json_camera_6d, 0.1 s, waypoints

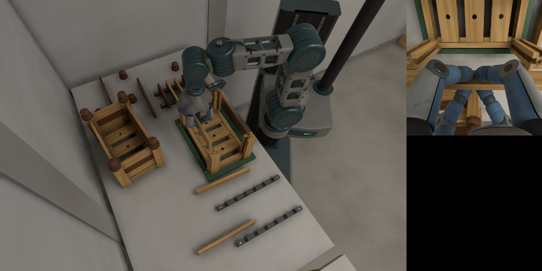R -27 -58 925, -2 51 86, -30 82 -49, 12, tips 0 -16 156, 16 0 156, 0 16 156, -15 0 157. Base. Camera 979, 1 -51 -86
{"arm": {"position": [-0.027, -0.058, 0.925], "rotation": [0.953, 0.270, -0.139, -0.302, 0.815, -0.494], "gripper": 0.012, "thumb": [0.000, -0.016, 0.156], "index": [0.016, 0.000, 0.156], "middle": [0.000, 0.016, 0.156], "ring": [-0.015, 0.000, 0.157]}, "base": [0.000, 0.000, 0.000]}

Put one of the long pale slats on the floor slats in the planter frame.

{"arm": {"position": [-0.018, -0.053, 0.941], "rotation": [0.953, 0.265, -0.146, -0.302, 0.818, -0.489], "gripper": 0.001, "thumb": [0.000, 0.007, 0.142], "index": [-0.017, 0.000, 0.133], "middle": [0.000, -0.018, 0.133], "ring": [0.021, 0.000, 0.131]}, "base": [0.000, 0.000, -0.001]}
